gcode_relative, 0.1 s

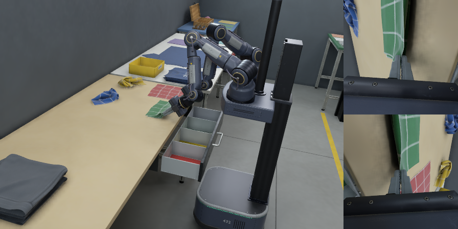R 451 45 830, 76 -3 -65, 65 -3 76, 2. L 460 261 830, 75 -4 -66, -66 3 -75, 2. Base. Camera -50 1929 1633, 25 -87 -42, -95 -31 8

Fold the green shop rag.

T1 G91 G1 X-2.3 Y0.3 Z-1.6 A0.1 B-0.6 C0.1 S0.4
T2 G91 G1 X-2.2 Y0.1 Z-1.1 A0.0 B-0.7 C0.0 S0.0
